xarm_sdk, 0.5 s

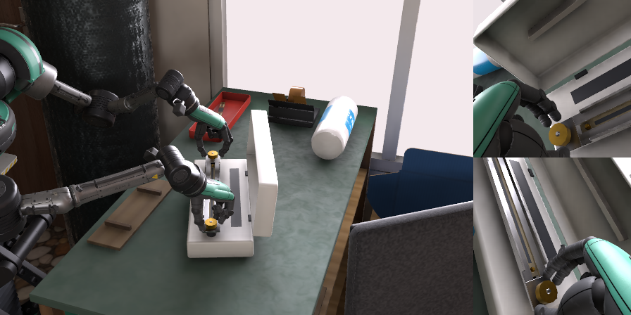R 650 -93 87, -1 -1 -100, 62 78 -1, 32, tips 15 23 125, 24 70 125, 6 70 125, -10 40 66, -21 39 59. L 600 216 89, 0 -2 -100, -96 -27 0, 32, tips 16 -23 125, 24 -70 125, 6 -71 126, -10 -40 66, -21 -39 59. Base. Camera 854 -1092 847, -12 85 -50, 99 14 -1
right.set_servo_cartesian([650.4, -93.1, 87.0, -179.3, 0.1, 141.4])
right.set_gripper_position(287)
right.move_thumb(15.3, 22.9, 124.5)
right.move_index(24.0, 70.5, 125.2)
right.move_middle(6.3, 70.2, 125.3)
right.move_ring(-9.7, 40.1, 66.0)
right.move_little(-21.2, 39.3, 59.3)
left.set_servo_cartesian([599.8, 216.2, 88.5, 179.8, -0.9, -74.6])
left.set_gripper_position(285)
left.move_thumb(15.5, -23.5, 124.7)
left.move_index(23.6, -70.2, 125.4)
left.move_middle(6.2, -71.2, 125.5)
left.move_ring(-9.8, -40.3, 66.1)
left.move_little(-21.2, -39.2, 59.5)
base.move(0.0, 0.0, 0.0)

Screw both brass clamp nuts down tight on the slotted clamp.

right.set_servo_cartesian([650.8, -91.7, 85.8, -179.9, -0.2, 164.4])
right.set_gripper_position(177)
right.move_thumb(15.3, 26.2, 124.3)
right.move_index(23.6, 63.2, 125.3)
right.move_middle(6.4, 60.3, 125.4)
right.move_ring(-9.7, 40.0, 66.0)
right.move_little(-20.6, 38.6, 58.6)
left.set_servo_cartesian([599.8, 215.8, 86.6, 179.6, -0.3, -51.6])
left.set_gripper_position(178)
left.move_thumb(15.3, -25.5, 123.8)
left.move_index(23.7, -60.4, 125.4)
left.move_middle(6.2, -59.7, 125.6)
left.move_ring(-9.8, -40.3, 66.2)
left.move_little(-20.7, -39.3, 59.1)
base.move(0.1, 0.1, 0.0)
